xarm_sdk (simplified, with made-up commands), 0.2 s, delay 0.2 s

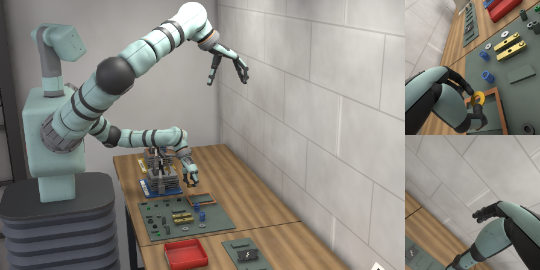R 484 -284 1464, 0 0 -100, 100 0 0, 81, tips 13 -10 103, 18 89 104, 3 90 105. L 462 160 960, 1 0 -100, -44 90 -1, 11, tips 14 -22 91, 15 -54 92, 6 -38 53. Base. Camera 85 -1639 1756, 22 93 -30, 97 -24 -3
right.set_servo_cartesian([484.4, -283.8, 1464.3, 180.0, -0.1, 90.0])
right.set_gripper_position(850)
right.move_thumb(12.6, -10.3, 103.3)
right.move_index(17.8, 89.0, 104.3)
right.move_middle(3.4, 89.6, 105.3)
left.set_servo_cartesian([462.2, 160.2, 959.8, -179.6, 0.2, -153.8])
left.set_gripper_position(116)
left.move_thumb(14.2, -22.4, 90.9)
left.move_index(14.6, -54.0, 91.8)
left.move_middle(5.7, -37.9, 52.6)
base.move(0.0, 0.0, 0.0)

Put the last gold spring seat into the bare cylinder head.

right.set_servo_cartesian([484.3, -283.2, 1464.5, 179.9, -0.1, 90.0])
left.set_servo_cartesian([436.3, 256.6, 982.8, -180.0, -0.1, -156.1])
left.set_gripper_position(0)
left.move_thumb(14.7, -27.5, 88.6)
left.move_index(15.7, -48.4, 89.2)
left.move_middle(5.7, -38.0, 52.5)
base.move(0.0, 0.1, 0.0)
